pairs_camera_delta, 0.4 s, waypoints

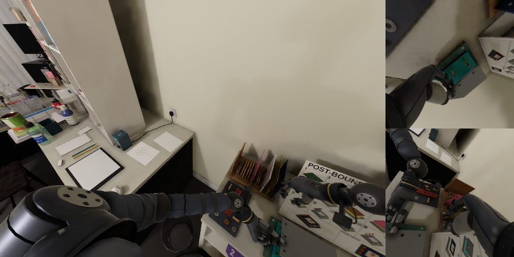R 387 277 512, 0 77 64, -56 -53 64, 17, tips 15 31 125, 23 63 126, 6 62 125, -10 41 66, -21 40 59. L 345 440 499, 78 29 -56, -12 -81 -57, 0, tips 15 -38 124, 23 -54 125, 7 -52 125, -10 -43 56, -22 -42 51. Base. Camera 740, 0 -77 -64

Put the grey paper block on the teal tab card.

R: position x=+0 y=+0 z=+0 rotation rx=+0.0 ry=+0.0 rz=+0.1 grip=-1 thumb thumb_x=+0 thumb_y=+0 thumb_z=+0 index index_x=+0 index_y=+0 index_z=+0 middle middle_x=+0 middle_y=+0 middle_z=+0 little little_x=+0 little_y=+0 little_z=+0 | L: position x=+0 y=+9 z=+7 thumb thumb_x=-1 thumb_y=-22 thumb_z=-9 index index_x=-2 index_y=+10 index_z=-4 middle middle_x=-2 middle_y=+8 middle_z=-4 ring ring_x=+0 ring_y=+1 ring_z=+0 little little_x=+0 little_y=+0 little_z=+0
